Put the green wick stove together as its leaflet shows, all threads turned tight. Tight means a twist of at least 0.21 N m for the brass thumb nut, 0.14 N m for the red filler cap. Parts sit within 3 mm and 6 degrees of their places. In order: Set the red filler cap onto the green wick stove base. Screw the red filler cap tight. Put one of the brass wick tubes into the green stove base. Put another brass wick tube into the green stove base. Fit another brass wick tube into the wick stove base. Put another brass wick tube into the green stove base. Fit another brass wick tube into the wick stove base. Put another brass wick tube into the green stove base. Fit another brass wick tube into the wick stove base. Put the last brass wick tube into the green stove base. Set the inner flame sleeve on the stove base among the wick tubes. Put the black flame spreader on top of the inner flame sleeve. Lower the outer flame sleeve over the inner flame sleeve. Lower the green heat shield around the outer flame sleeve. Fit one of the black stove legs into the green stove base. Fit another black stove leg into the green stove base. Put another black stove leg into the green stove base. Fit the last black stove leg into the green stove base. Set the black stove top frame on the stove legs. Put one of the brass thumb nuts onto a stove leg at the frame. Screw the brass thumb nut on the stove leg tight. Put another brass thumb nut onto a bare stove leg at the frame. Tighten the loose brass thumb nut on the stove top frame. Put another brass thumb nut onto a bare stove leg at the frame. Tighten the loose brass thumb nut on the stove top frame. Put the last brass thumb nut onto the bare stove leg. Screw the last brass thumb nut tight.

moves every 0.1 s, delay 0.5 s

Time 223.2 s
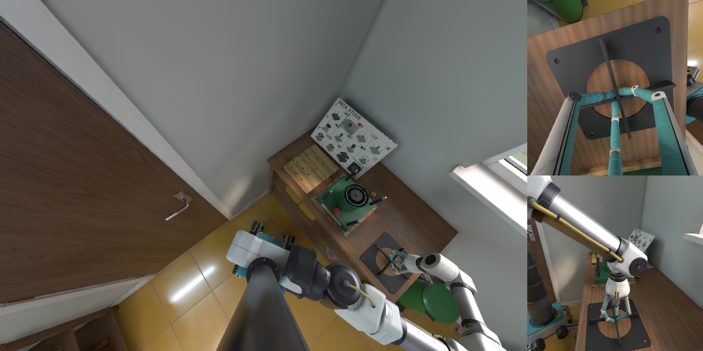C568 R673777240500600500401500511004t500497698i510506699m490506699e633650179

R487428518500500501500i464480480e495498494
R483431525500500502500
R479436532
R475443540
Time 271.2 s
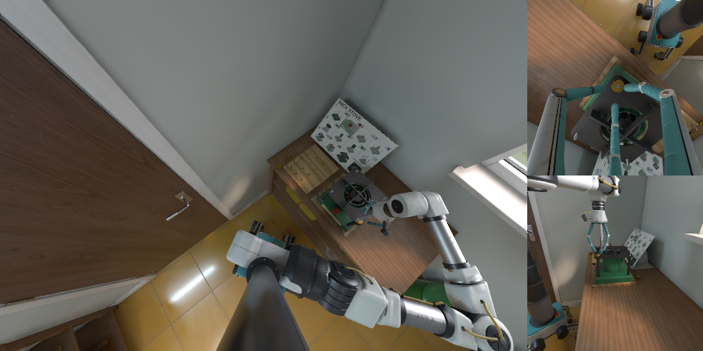C568 R622726290499600500427499568041t500473699i524514700m477513700e644656203

R554499550500454499500
R554499550500454499500
R550509546501456498500
R542526539501458498500
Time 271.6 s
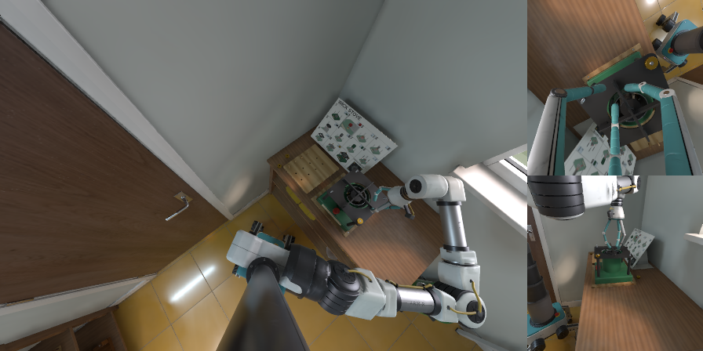C568 R638722305499600500405499532042t500472699i524514700m477513700e646667216

R532545529501466498500
R522560520
R514569512501490498500
R508574507
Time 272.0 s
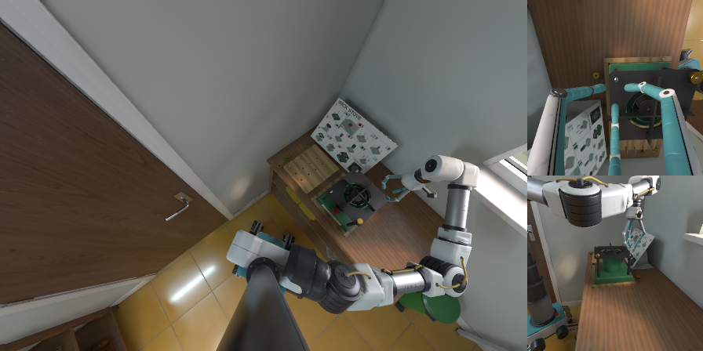C568 R656722321498600499402498482042t500472699i524514700m477513700e645673234

R504573503
R502571502
R500561501
R499548500
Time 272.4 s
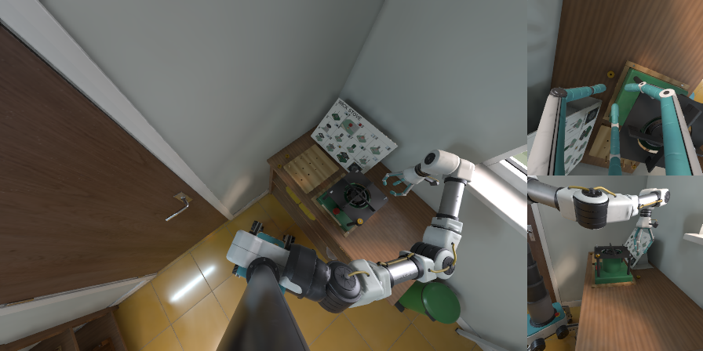C568 R666736331499600499413498450042t500472699i524514700m477513700e643676245

R498531499
R498516499
hold
hold
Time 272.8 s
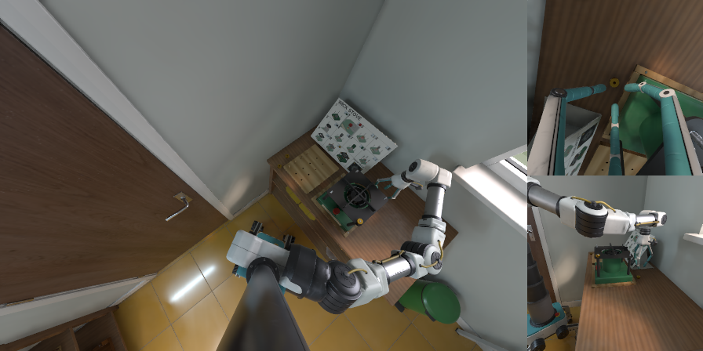C568 R668762333500600500414499449042t500472699i524514700m477513700e639685248

R499499499
hold
hold
hold
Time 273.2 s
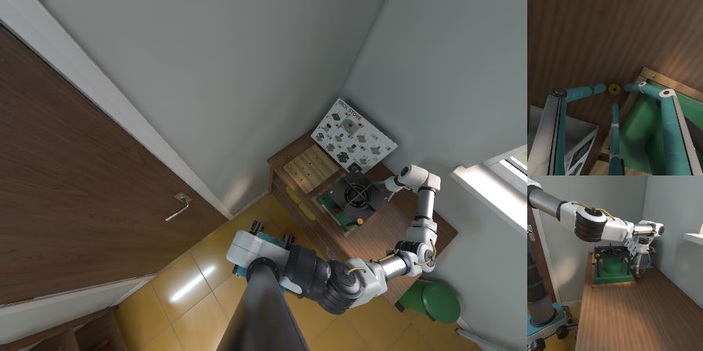C568 R668771333500600500414500449042t500472699i524514700m477513700e638688248

hold
R499498499
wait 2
R498507500
R498515500
R498522500
R498521500t500502500i497498500m503499500
R498515500t500508500i492495500m507496500
